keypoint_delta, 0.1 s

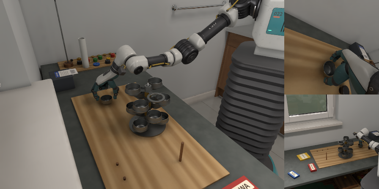R -170 496 790, 0 100 0, -100 0 -6, 65, tips 15 7 124, 24 87 125, 6 87 125, -10 40 66, -21 39 60. Base. Camera 1320, 0 52 85, 100 0 0

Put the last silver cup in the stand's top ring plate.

R500505500504499500495499500t500499500i500501500m500501500r500500500l500500500 B500500500
